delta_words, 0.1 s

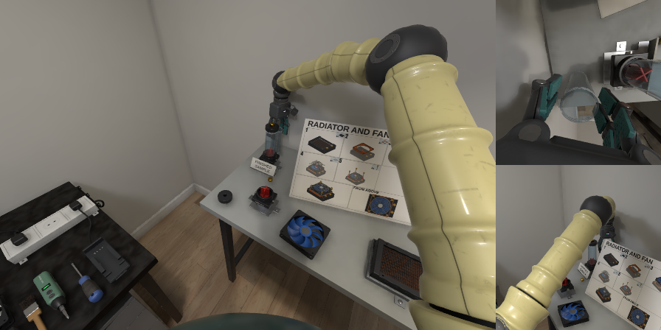R 141 478 820, 0 100 -1, -82 -1 -58, 66. Base. Camera 586, 0 64 77, 100 0 0

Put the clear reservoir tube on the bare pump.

R up 1 close 40 B500500500
